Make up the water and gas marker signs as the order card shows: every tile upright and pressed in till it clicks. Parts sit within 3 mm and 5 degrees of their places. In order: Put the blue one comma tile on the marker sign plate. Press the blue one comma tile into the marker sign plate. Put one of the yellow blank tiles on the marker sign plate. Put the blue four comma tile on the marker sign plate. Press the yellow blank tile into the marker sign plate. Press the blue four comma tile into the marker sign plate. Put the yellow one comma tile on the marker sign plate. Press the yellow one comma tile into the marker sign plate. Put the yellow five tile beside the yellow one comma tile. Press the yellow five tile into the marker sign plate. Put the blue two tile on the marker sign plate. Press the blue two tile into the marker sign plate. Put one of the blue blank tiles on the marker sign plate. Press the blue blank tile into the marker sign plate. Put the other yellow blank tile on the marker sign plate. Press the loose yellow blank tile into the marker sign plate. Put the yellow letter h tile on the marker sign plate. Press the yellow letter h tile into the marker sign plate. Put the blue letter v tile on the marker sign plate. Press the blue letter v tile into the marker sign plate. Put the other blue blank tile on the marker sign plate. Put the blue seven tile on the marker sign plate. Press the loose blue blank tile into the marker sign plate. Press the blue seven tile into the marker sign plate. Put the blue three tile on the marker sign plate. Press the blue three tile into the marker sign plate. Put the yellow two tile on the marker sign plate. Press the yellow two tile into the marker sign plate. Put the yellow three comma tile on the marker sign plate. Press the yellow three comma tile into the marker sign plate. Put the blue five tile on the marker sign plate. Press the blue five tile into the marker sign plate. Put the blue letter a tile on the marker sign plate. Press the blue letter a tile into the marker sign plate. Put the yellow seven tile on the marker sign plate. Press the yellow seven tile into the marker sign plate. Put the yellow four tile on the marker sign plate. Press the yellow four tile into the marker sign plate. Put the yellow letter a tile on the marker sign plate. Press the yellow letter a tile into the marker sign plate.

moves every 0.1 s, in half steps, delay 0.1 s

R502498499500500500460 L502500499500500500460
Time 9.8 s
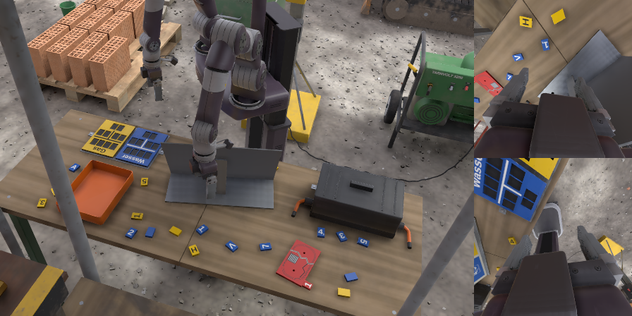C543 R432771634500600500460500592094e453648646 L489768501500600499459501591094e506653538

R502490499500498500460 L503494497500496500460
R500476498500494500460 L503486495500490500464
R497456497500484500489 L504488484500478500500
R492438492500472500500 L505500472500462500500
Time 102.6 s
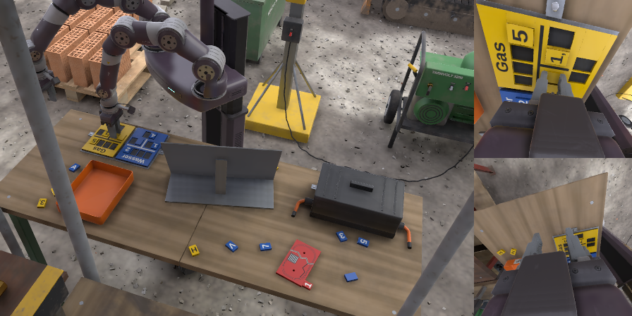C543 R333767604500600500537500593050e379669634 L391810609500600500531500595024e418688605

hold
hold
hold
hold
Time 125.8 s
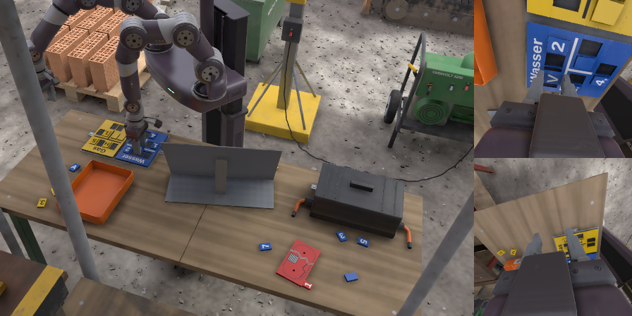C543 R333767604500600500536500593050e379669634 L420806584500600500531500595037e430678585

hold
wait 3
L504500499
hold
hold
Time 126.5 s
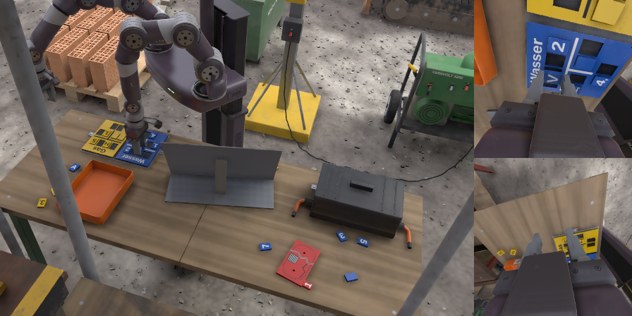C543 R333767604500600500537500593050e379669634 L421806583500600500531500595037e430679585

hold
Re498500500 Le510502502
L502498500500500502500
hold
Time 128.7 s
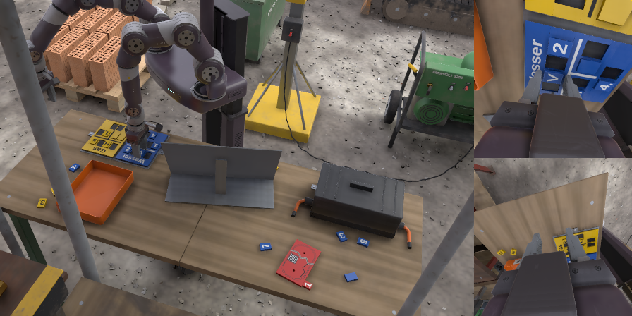C543 R333767604500600500537500593050e379669634 L421809583500600500530500595045e431682585

hold
L500500500500500500479
hold
hold
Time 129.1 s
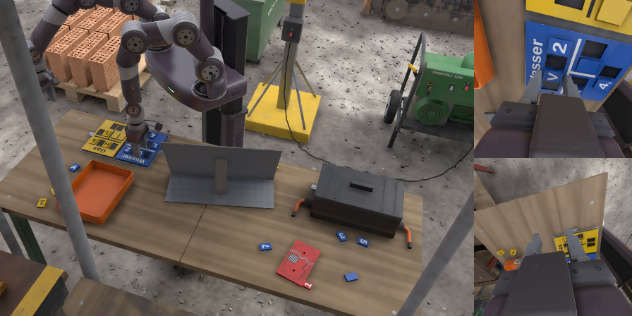C543 R333767604500600500537500593050e379668633 L421809583500600500530500595040e430682585

hold
L502502500
L502508500
L502514500
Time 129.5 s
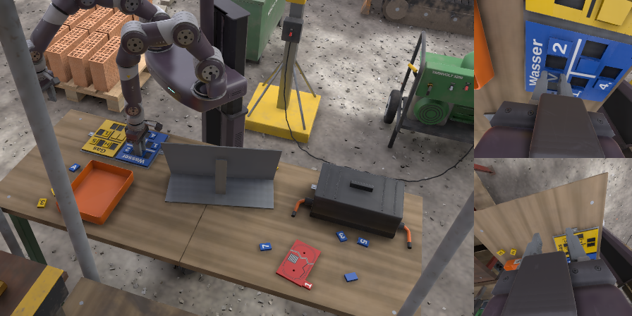C543 R333767604500600500537500593050e379668633 L421809583500600500530500595024e430682585

L502516500
L502518500e500518500
Le502520500
L502518500
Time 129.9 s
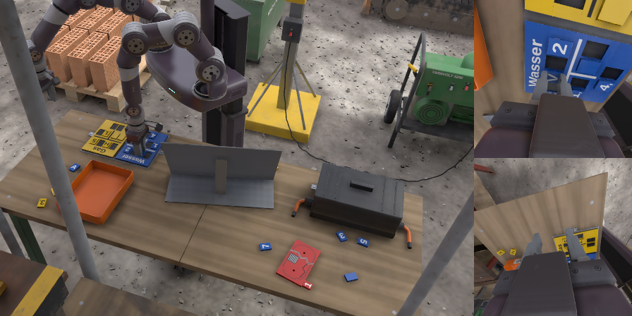C543 R333767604500600500536500593050e379668633 L421810583500600500530500595024e430683585

hold
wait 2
L502508500
Re498500500 L500498500e510500502
L499482498e518486502
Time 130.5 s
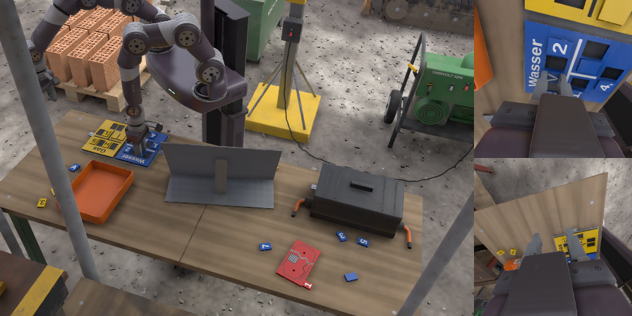C543 R333767604500600500537500593050e379669634 L421810583500600500530500595024e431683585

L496466493500500502526e525472500
L487456476
L473454457
L454454433
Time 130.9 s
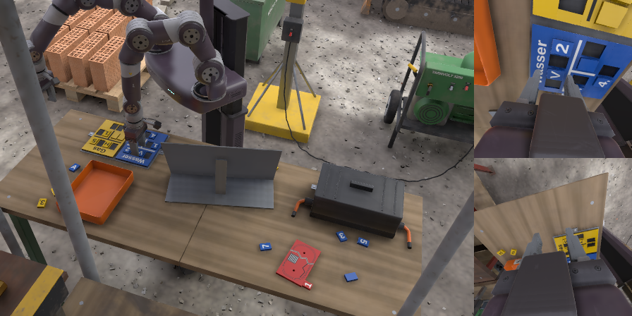C543 R333767604500600500537500593050e379669634 L419804581499600500530500595050e435678584

L442456418
L436456408
L433456404
L433458402
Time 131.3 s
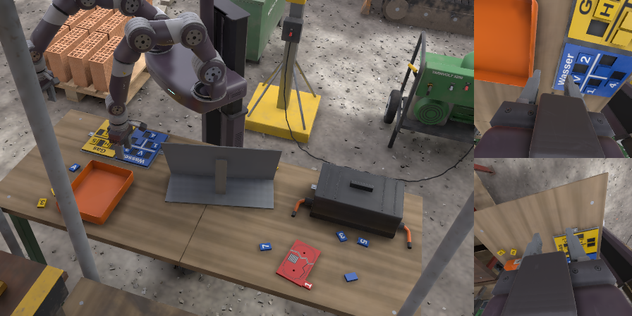C543 R333767604500600500537500593050e379669634 L407795565500600500530500595050e436674575

L433462404
L436468408
L440472416
L449478428
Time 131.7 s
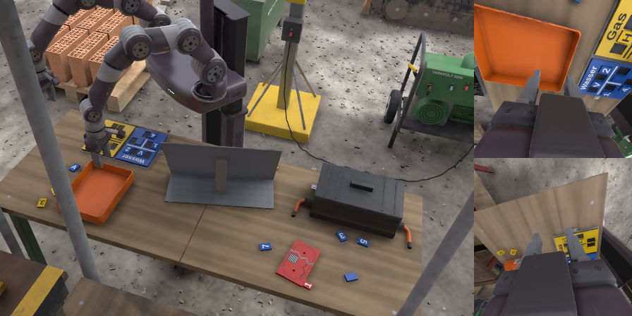C543 R333767604500600500537500593050e379669634 L393787545500600500530500595050e434677565

L459484441
L473498459
L483510475
L492512490
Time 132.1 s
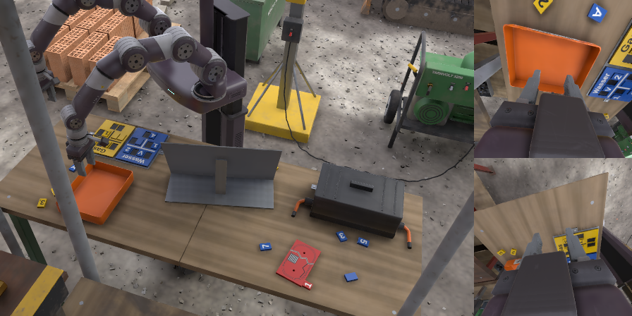C543 R333767604500600500537500593050e380668634 L383784532500600500530500595050e430683559

L499508498
hold
hold
L502498500
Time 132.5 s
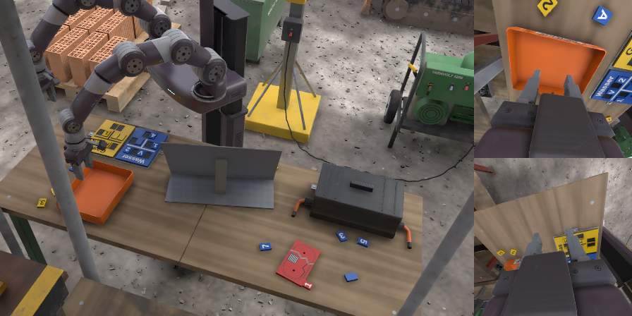C543 R333767604500600500537500593050e379669634 L382786530500600500530500595050e430685558

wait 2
B500502502
B501507509
B501514519
B501522529
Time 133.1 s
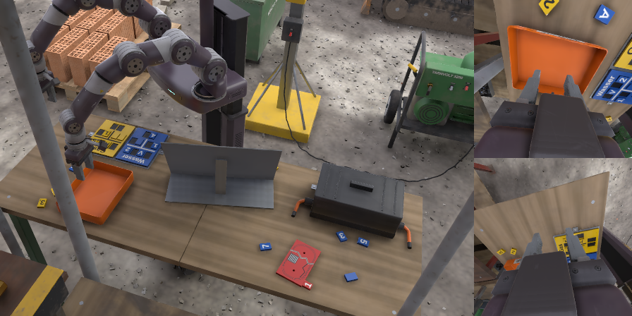C543 R333767602500600500536500593050e380669632 L383786529500600499529501596050e431685557

L505502495502502500500 B501530539
L501502496 B501538548
B501543556
B501548563
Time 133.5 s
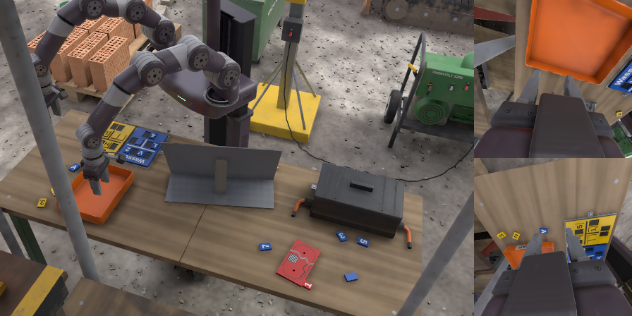C543 R346767577500600500525500597050e388669612 L404786509500600500519500598050e447686543

B501553569
B501557575
B500560579
B500562582
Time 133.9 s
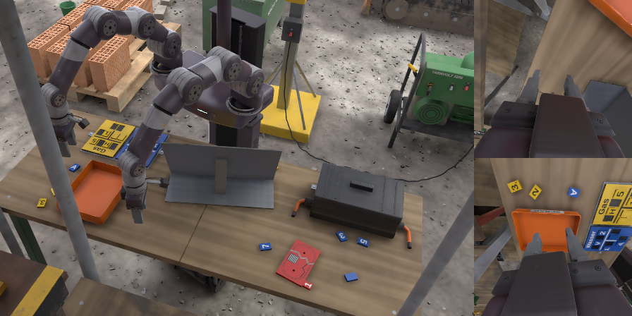C543 R374767536500600500505500600050e410668578 L444786481500600500499500600050e481685522

B500563583
B500563582
B500562581
B500560579
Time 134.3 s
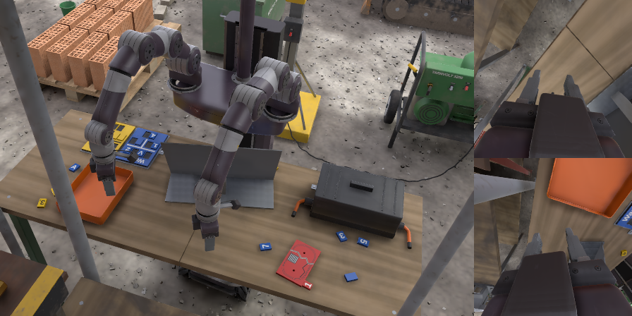C543 R419767494500600500481500598050e443668544 L500786458500600500475500597050e526685507

B502561571
B502562559
B500556558
B500545561
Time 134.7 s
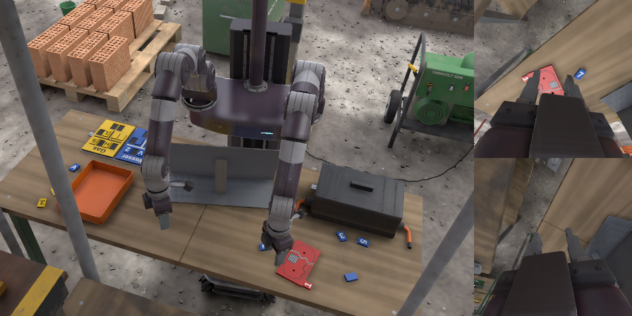C543 R464769466501600501461500592050e482665523 L551787448501600500455500589050e570682504

B499535555
B501526543
B501518531
B501512522
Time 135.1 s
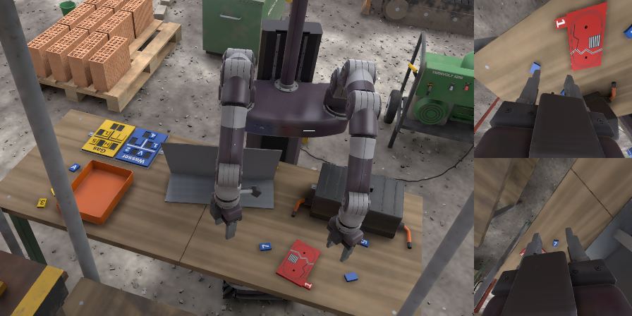C543 R506767456499600500447499585050e508669510 L594786451499600500442500581050e599686505

B500506512
hold
hold
hold
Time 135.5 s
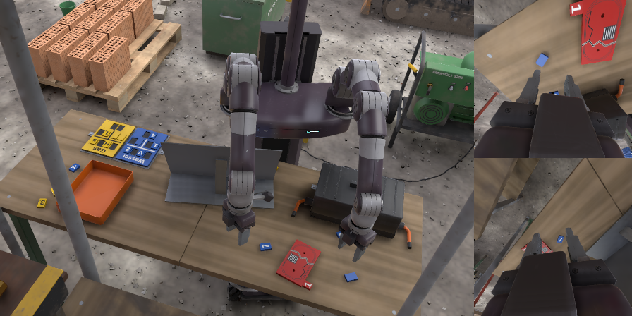C543 R515767453499600500443500582050e515668508 L603786452499600500438500579050e606685507

hold
hold
hold
hold
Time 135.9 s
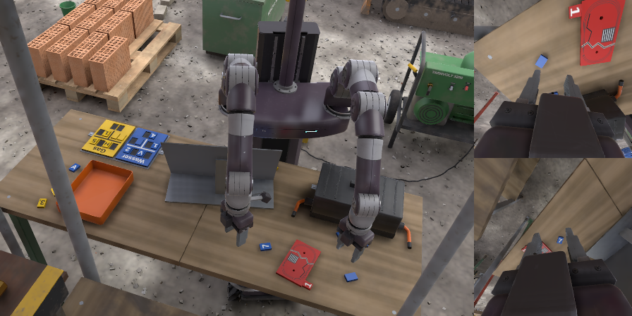C543 R513768452500600500444500583050e515669508 L602786451500600500438500579050e606686507

hold
hold
hold
R505488505500496500500 L502490500500494500500
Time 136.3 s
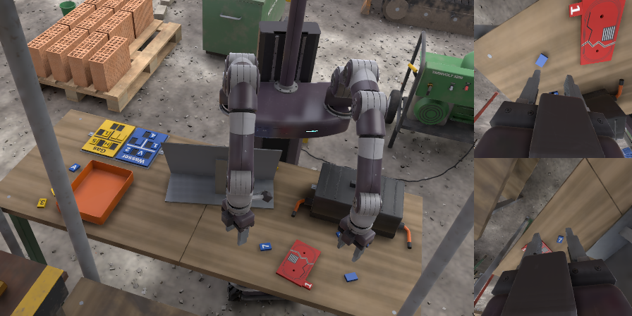C543 R513767453500600500444500583050e515669508 L602786452500600500438500579050e606685507

R512480511500490500500 L506480499500488500500
R523500522500478500500 L521478491500474500500
R536528531500464500500 L531490483500458500500
R546554538500450500500 L529522482500440500500
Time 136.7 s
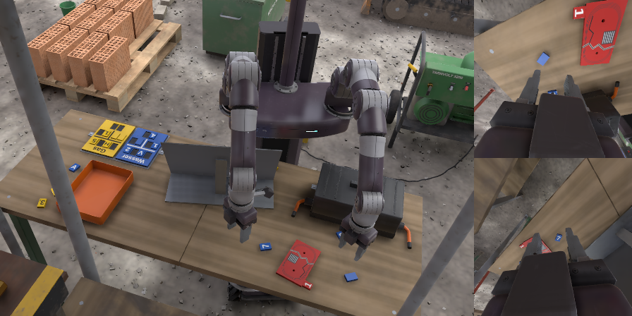C543 R516766455500600500437500578050e516667510 L604783451500600500431500572050e607684507

R554570542500438500500 L524554485500426500500
R558582549500432500500 L514570491500418498500
R560584551500430498500 L509570496500416498500
R556582550500430498500 L504560499498426500500
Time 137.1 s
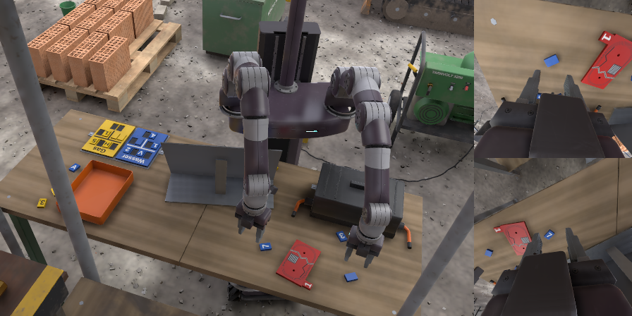C543 R527780463499600500411499545050e523671508 L609793447500600501404500529050e610694503

R549576545500432498500 L504550501498440500500
R540564538500440498500 L502536500498456500500
R532554528498450500500 L502526500498470500500
R520542519498464500500 L500516502498486500500
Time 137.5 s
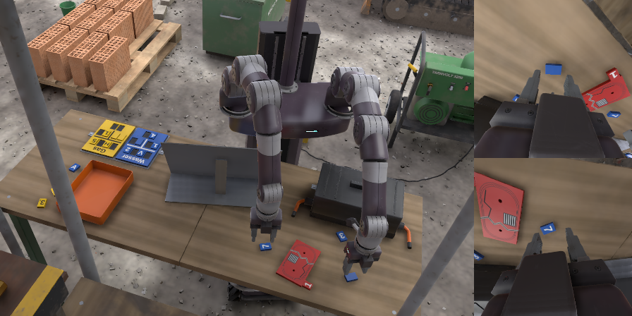C543 R538797472500600501400500497050e531680506 L610804447500600501401500484050e610703501

R510532511500478498500 L500508502500496500500
R505520505500488498500
R501510502
hold
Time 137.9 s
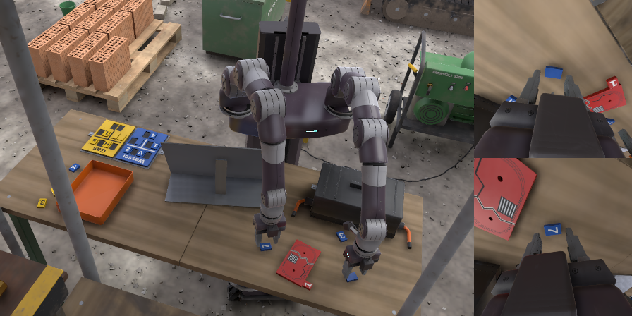C543 R541804474500600500403500478050e534686505 L610806447500600500403500477050e610705501

hold
hold
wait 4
R498498501
hold
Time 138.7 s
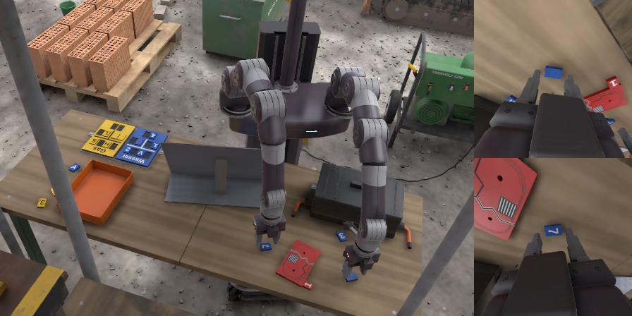C543 R541805474500600500403500477050e534686505 L610806447500600500403500478050e610705501

hold
hold
R499510504500506500500 L497510503500496500500
R497522505500512500500 L495520503498494500500
R497526503500510500500 L497526503
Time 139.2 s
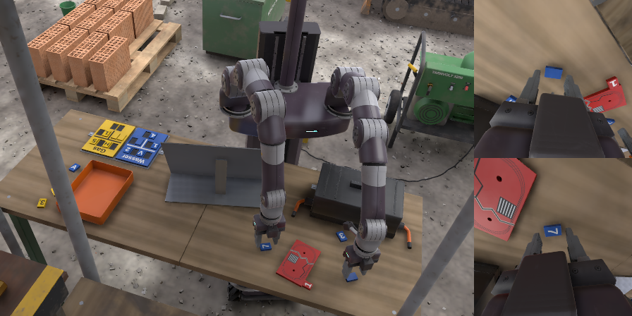C543 R541806474500600500402500479050e534687504 L610807447500600500403500477050e610706501

R500522502 L499524504
R500516502 L500516502
R500508502 L500506502500500500500
R500502502 L499502504
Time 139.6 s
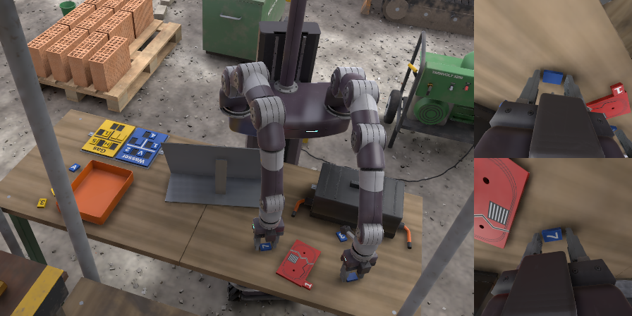C543 R540811474500600501401500483050e534691503 L610812447500600500403500475050e610710501

R500500502498500500476 L500500502500500500476
L500498502
hold
hold
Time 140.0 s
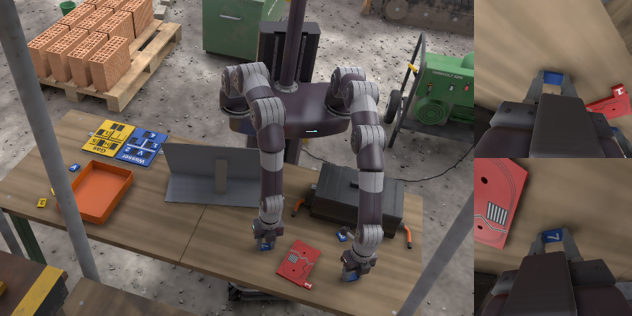C543 R540811474500600500401500483037e534691503 L610813447500600500403500475037e610711501

R500496502 L500496502
R500486502 L500486502
R500476502 L500474502
R498472501500494500500 L499468504500504500500
R496472501500486500500 L499464504500512500500
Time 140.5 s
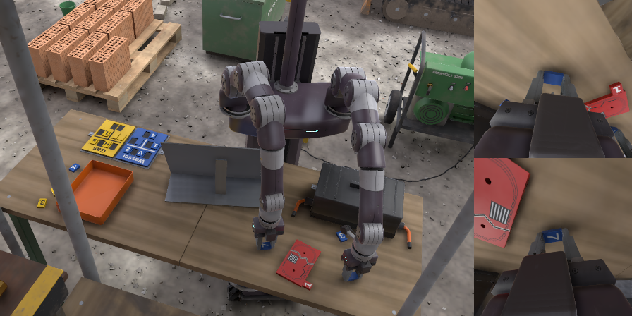C543 R540809474500600500401500483037e534689504 L610811447500600500403500475037e610708501

R488468497500472500500 L497456505500524500500
R481464493500456500500 L495444505500538500500
R469460491502438500500 L494432507500556500500
R460456488501424502500 L494424509502570500500
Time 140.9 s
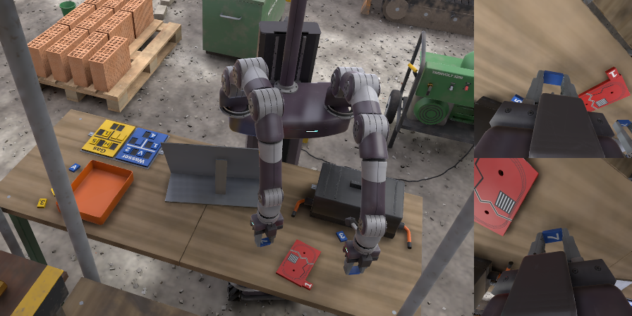C543 R538803473501600500407500464037e532684505 L609802447500600499400500492037e610700502

R456456485500414502500 L492424508502576500500
R454460485500410500500 L489432512500576500500
R452462484500410500500 L482456516500568500500
R451464482500410500500 L474480521502556500500
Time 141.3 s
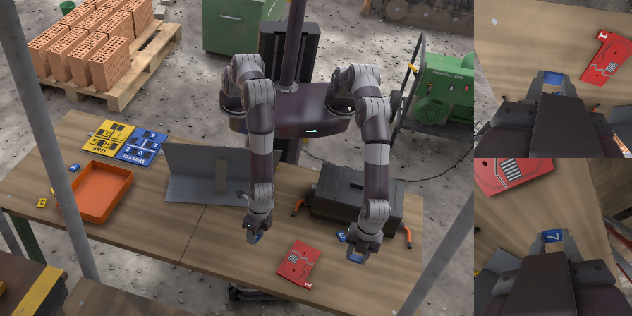C543 R529794470500600500444500417037e525678506 L608787449500600500410500544037e609688505

R450466484500410500500 L476498521502540500500
R450468484500410500500 L484506515500526500500
R453470482500410500500 L492508508500514500500
R456472485500412502500 L497506503
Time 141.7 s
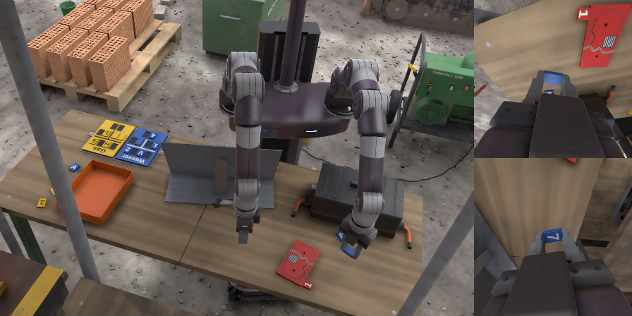C543 R519787467501600500506500400037e518673507 L603785452500600500428500570037e606684507

R462480489500422502500 L501504502
R469488491500436500500
R479500493500454500500
R488508497500470500500 L500498502
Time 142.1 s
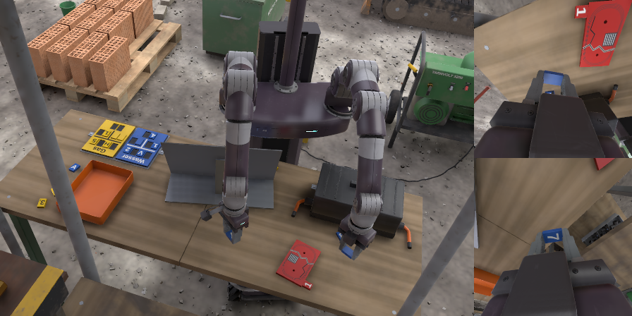C543 R510783464500600500559500419037e513672508 L603786452500600500430500571037e606685507

R496508501500484500500
R500506502
hold
hold
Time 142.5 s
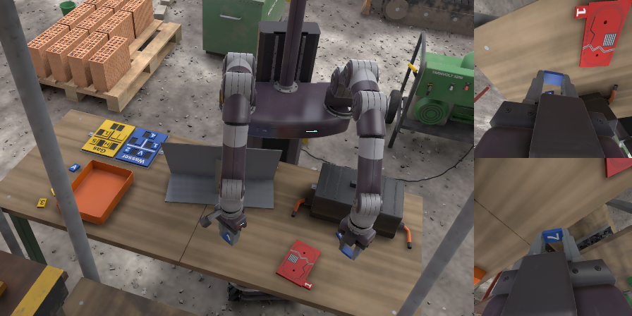C543 R509785463500600501570500429037e512674507 L603786452500600500430500571037e606685507

hold
B500499498
B500496492
B499492483
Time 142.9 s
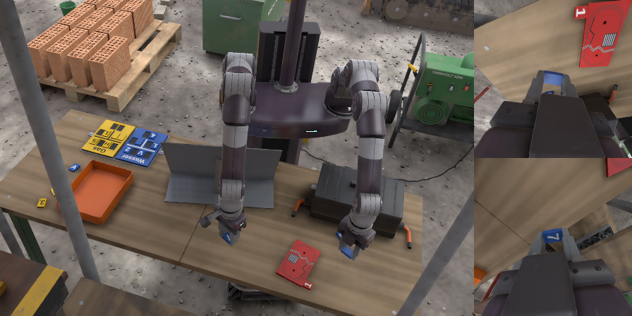C543 R508785463500600500570500428037e512674507 L602786452500600500430500572037e606685507

B499487473
B498483464
B498479456
B497475448
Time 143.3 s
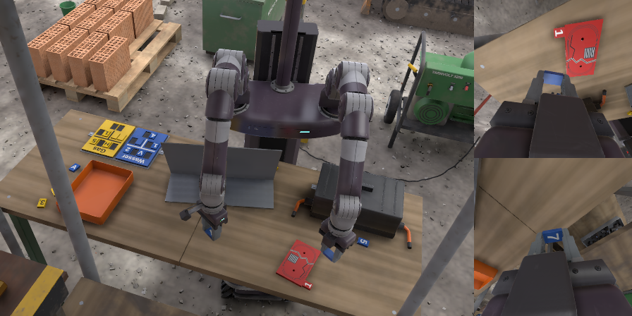C543 R492785469500600501563500422037e501674511 L584786450500600500437500577037e595685504

B497471441
B496469435
B495467429
B494464424
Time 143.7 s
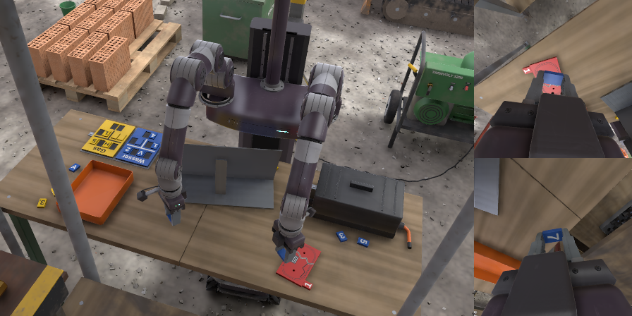C543 R459785485500600501548500412037e477674524 L546786449500600500451500587037e568685501

B494462420
B495460418
B496457418
B496456420
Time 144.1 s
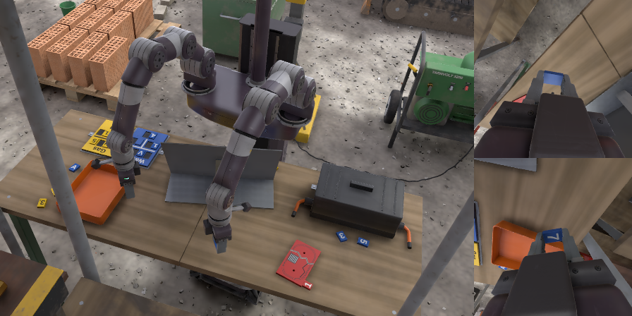C543 R419786515501600501525501403037e450673549 L495787458501600501475500597037e533684505

B497455424
B494459421
B491464419
B491467421
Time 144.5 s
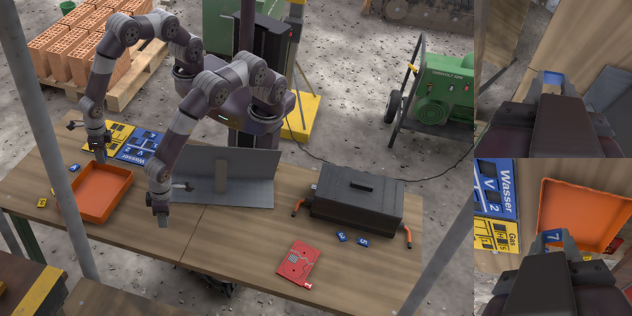C543 R391784554500600500503500400037e426671579 L452785482500600500497500600037e497682517

R487508495500500500500 B493469426
B495471433
B497474441
L506496501500500502500 B498477448
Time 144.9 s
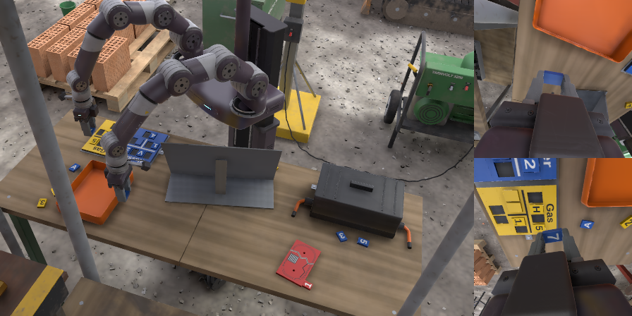C543 R372785592501600500482500402037e411674610 L417787508501600500518500598037e467685535

B498480456
L507498498 B498484465
B498488474
B499492483
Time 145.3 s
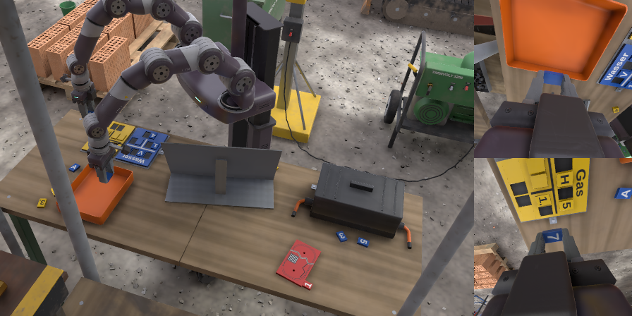C543 R366785615500600500470500405037e406674631 L401786527500600500529500596037e452685549

hold
hold
hold
R504496499
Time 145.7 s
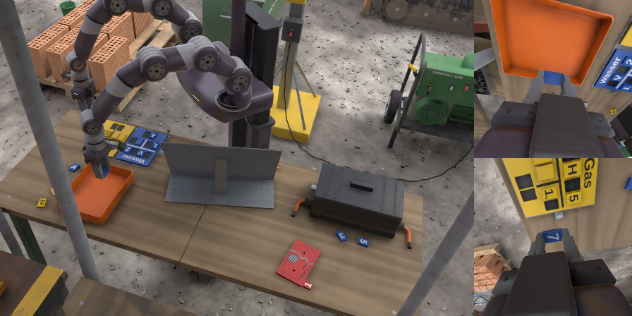C543 R365785619500600500468500405037e405674636 L398786530500600500531500595037e448685552

hold
hold
hold
hold
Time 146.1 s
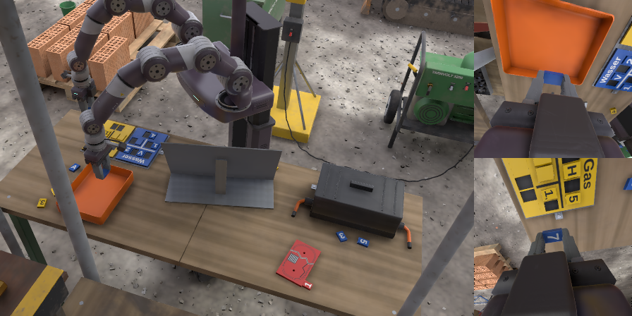C543 R365785619500600500468500405037e405674635 L398786530500600500531500595037e448685552

hold
L503486505
L503476513
L507478532
L511492556
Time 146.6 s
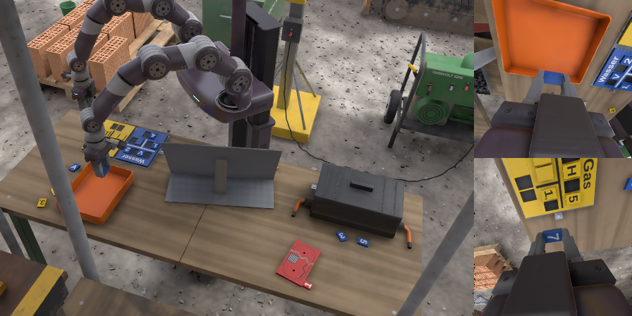C543 R365785619500600500468500405037e405674635 L398784531500600500531500595037e449683553

L514506579
L516516594
L516522605
L518526613
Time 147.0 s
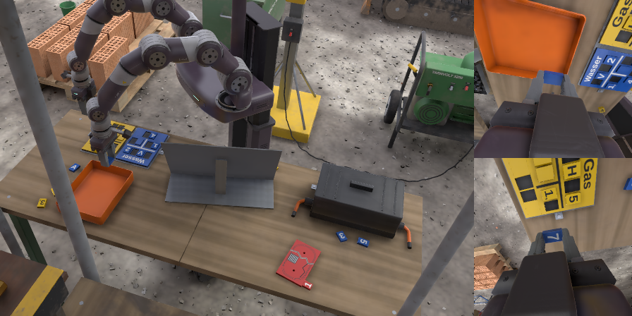C543 R365785619500600500468500405037e405674635 L401785546500600500531500595037e449679561

L519530616
L518532613
L518534613
L518536611
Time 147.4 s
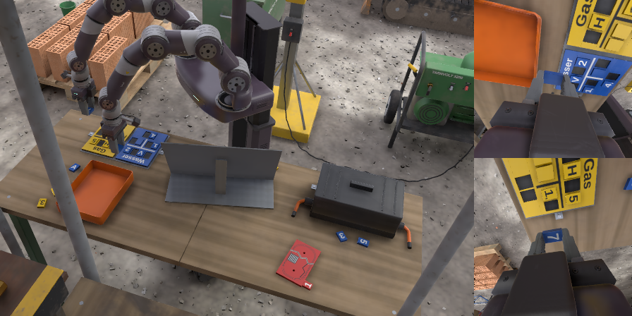C543 R365785619500600500468500405037e405674635 L404791570500600499531501595037e448679575

L518536605
L516534594
L512530579500498500500
L509528564
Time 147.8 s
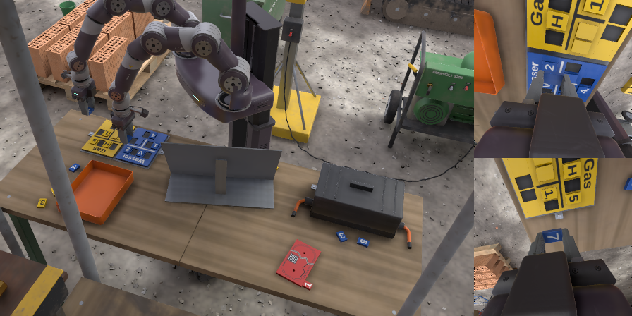C543 R365785619500600500468500405037e405674635 L408799592500600500531500595037e447683588

L506526543
L505524524
L504516509
L501508502
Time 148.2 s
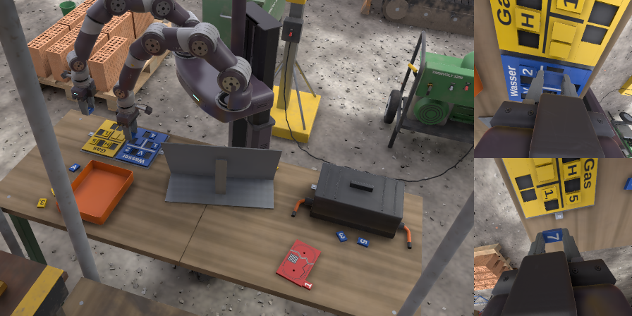C543 R365785619500600500468500405037e405674635 L409805602500600499531501595037e446688595

hold
L502500499
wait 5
L502498499
hold
hold
